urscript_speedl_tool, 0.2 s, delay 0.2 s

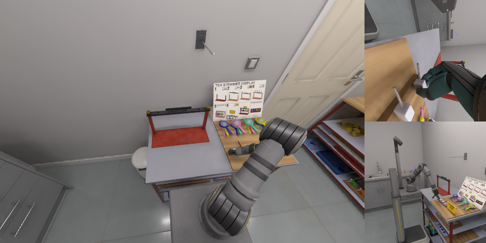R 328 688 387, -7 82 57, -99 0 -13, 11, tips 13 26 104, 17 49 105, 3 50 105. Base. Head -8 47. Camera 1554, 0 73 68, 100 0 0

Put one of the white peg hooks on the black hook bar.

speedl(in_tool([-0.142, 0.090, -0.106, -0.06, 0.02, -0.04]), a=5)
rq_move(255)
set_thumb([0.000, 0.000, 0.000])
set_index([0.000, 0.000, 0.000])
set_middle([0.000, 0.000, 0.000])
set_base([0.000, 0.000, 0.00])
set_head([0.00, 0.00])
